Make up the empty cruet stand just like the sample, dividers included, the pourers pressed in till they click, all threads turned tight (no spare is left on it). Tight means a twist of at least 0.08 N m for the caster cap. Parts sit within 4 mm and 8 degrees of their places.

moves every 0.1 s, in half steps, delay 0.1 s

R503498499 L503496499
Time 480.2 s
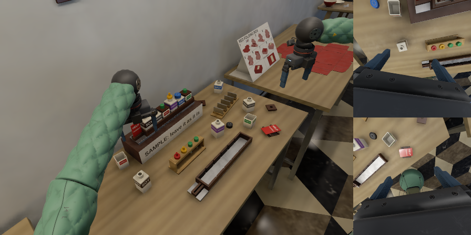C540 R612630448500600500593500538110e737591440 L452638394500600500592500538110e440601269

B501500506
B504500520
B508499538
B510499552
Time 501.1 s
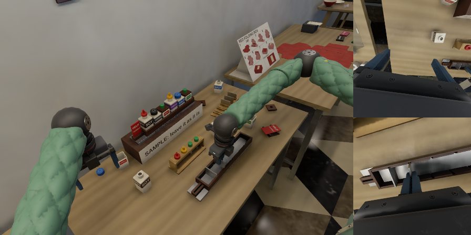C540 R527689395496600504569500573003e632618465 L425638349500600500580500560110e446601226

R501508499495500494500
R500508500496500496500
R501508501497500497500
R503508500
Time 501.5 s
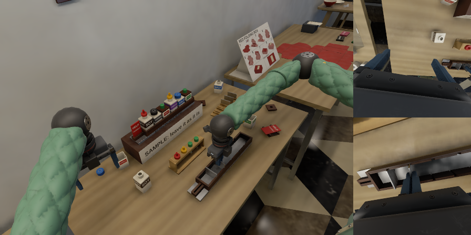C540 R527691395499600501569500573003e631620465 L425638349500600500580500560110e446601226

R503510500
R503510500
R501506499
R501502499500500500510
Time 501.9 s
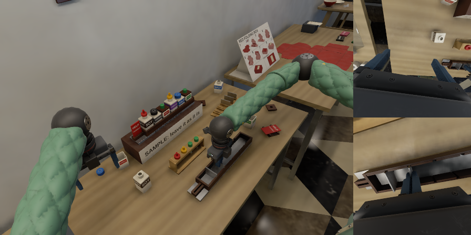C540 R527693395499600500569500573003e631621465 L425638349500600500580500560110e446601226

R503500500500500500508
hold
hold
hold
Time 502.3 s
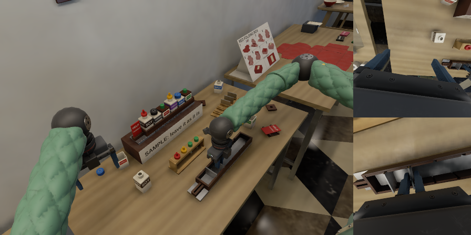C540 R527694395500600500569500573013e631621465 L425638349500600500580500560110e446601226

hold
hold
hold
R503478497e493488498
R503460500
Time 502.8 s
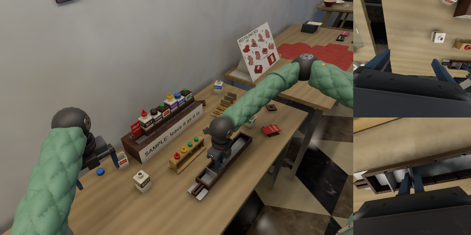C540 R527694395500600500569500573011e631620465 L425638349500600500580500560110e446601226

R504442504
R507438517500500500513
R514440549500498500500
R522448582
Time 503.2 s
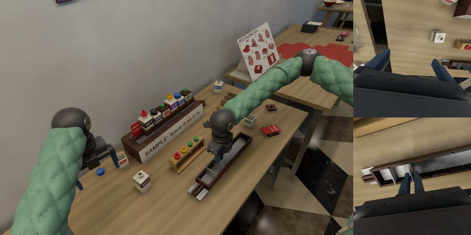C540 R527682398499600501568500573019e635614466 L425638349500600500580500560110e446601226

R529460605500498500500
R532468617500496500500
R533480618500496500500e566494511
R531486619500496500500
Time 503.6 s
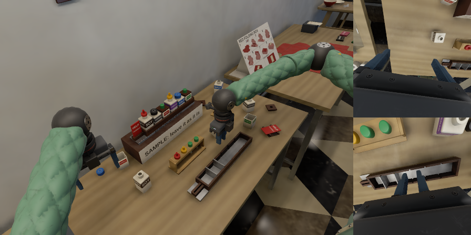C540 R533675420499600500567500575024e652611469 L425638349500600500580500560110e446601226

R531488619500496500500
R531490622500496500500
R534494622
R531498619501496501500
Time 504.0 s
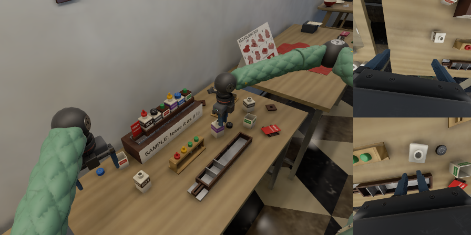C540 R539673446500600499564501576024e665612471 L425638349500600500580500560110e446602225

R531502619503496500500e528508502
R531504622501496499500e524502500
R533506621500496500500
R533508621500496500500
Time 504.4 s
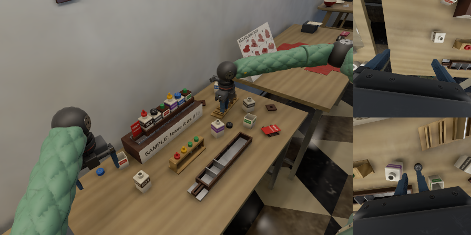C540 R545674471500600500562500578024e673612471 L425639349500600500580500560110e446603226

R533510621
R530516615503496500500
R528520601
R523524584501498501500
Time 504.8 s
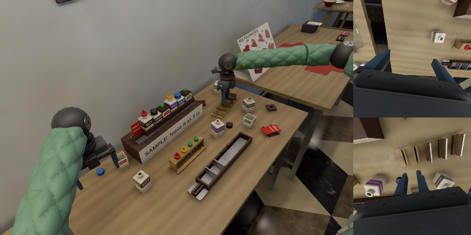C540 R551677496500600500560500580024e676615471 L425638349500600500580500560110e446602225

R516528560500498500500
R510528539e482516500
R506526519e482512500
R505522506
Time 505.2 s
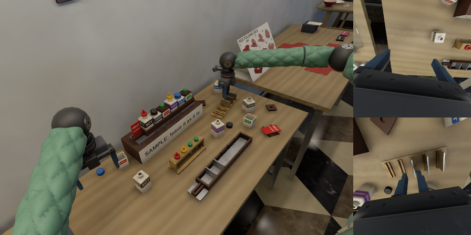C540 R554683508500600499559500580024e675617471 L425638349500600500580500560110e446601225

R503516497
R501508499
R501504499
hold
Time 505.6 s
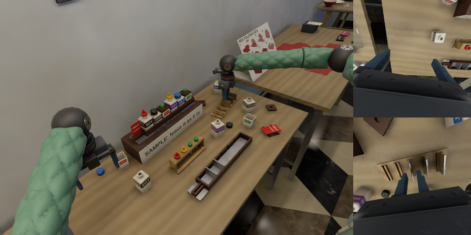C540 R554687508500600500559500580024e675619471 L425638349500600500580500560110e446602225

hold
hold
R503516497
R503534497
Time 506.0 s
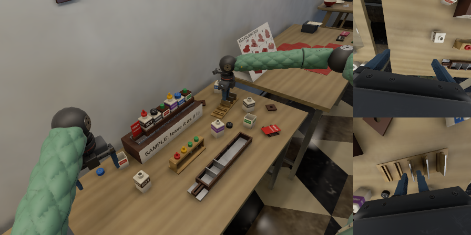C540 R554688508500600500559500580024e675619471 L425638349500600500580500560110e446602225

R503538497
R503528500501500501476
R503514500
hold
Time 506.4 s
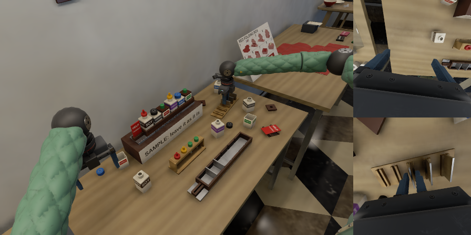C540 R554695508500600500559500580003e675622471 L425638349500600500580500560110e446602225

hold
hold
hold
R501480499
R502462496
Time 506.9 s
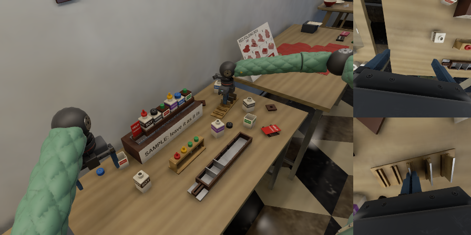C540 R554695508500600500559500580003e675622471 L425638349500600500580500560110e446602225

R501442489
R500432476500502500500
R493428444
R487432413501502501500e494474500
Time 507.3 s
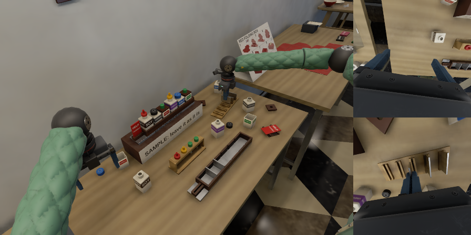C540 R553683505500600501560500580003e677617471 L425638349500600500580500560110e446602225

R481444391501504501500e489474499
R481456383500504503500e489478499
R480468378500504503500e479490500
R480472378500504503500
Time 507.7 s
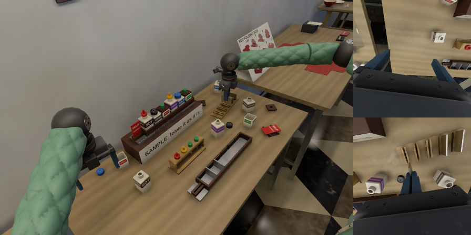C540 R549672482498600502562500578003e677611471 L425639349500600500580500560110e446601225

R480482376500504503500
R480486376501504501500
R479490374501504501500
R479492371501504504500e448492498
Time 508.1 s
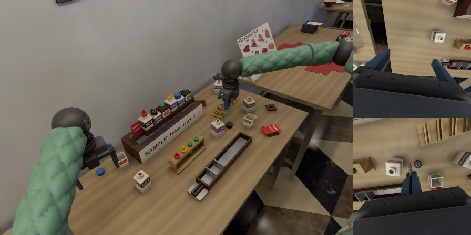C540 R545669456497600504564499576003e671610471 L425638349500600500580500560110e446601225

R482498374501504504500
R482502374
R480510378501504501500
R480516381501504501500
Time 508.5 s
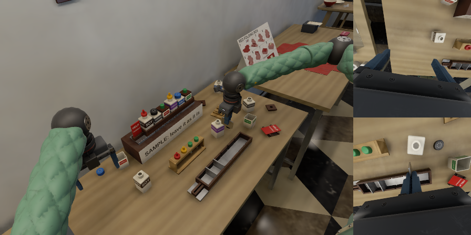C540 R540670426495600505567500574003e660608470 L425638349500600500580500560110e446601226

R482524390500504503500
R488530411500502503500
R492540437
R496540463501500501500e468522497
